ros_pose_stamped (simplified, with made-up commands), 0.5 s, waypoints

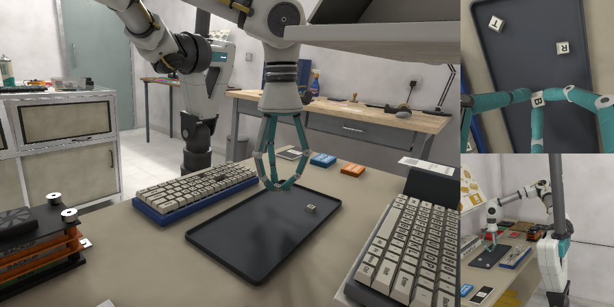R 555 -303 64, 11 0 -99, 74 -67 8, 17, tips 0 -15 200, 12 7 200, -13 8 199. Base. Camera 802 -766 300, -60 73 -33, 76 65 7
pose: {position: {x: 0.5550, y: -0.3028, z: 0.0644}, orientation: {x: 0.912, y: 0.407, z: 0.048, w: 0.022}}
gripper: {position: 0.0170}
thumb: {thumb_x: 0.0000, thumb_y: -0.0153, thumb_z: 0.1996}
index: {index_x: 0.0122, index_y: 0.0073, index_z: 0.1995}
middle: {middle_x: -0.0131, middle_y: 0.0075, middle_z: 0.1992}
base: {forward: 0.0000, left: 0.0000, turn_left: 0.000}

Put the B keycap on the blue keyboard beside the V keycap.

pose: {position: {x: 0.4277, y: -0.3338, z: 0.0612}, orientation: {x: 0.926, y: 0.378, z: 0.011, w: 0.006}}
gripper: {position: 0.0143}
thumb: {thumb_x: 0.0000, thumb_y: -0.0144, thumb_z: 0.1993}
index: {index_x: 0.0105, index_y: 0.0060, index_z: 0.1997}
middle: {middle_x: -0.0120, middle_y: 0.0074, middle_z: 0.1993}
base: {forward: -0.0001, left: 0.0000, turn_left: 0.000}
